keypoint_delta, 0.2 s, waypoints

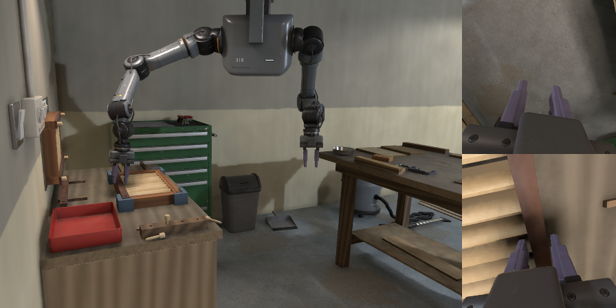R -453 397 1391, -10 99 -5, -91 -11 -40, 34. L 347 332 1454, 2 99 -11, -98 4 18, 35. Base. Camera 458, 0 20 98, 100 -2 0

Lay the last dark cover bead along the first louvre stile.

R493470493486501494487495494 L500500500 B500500500
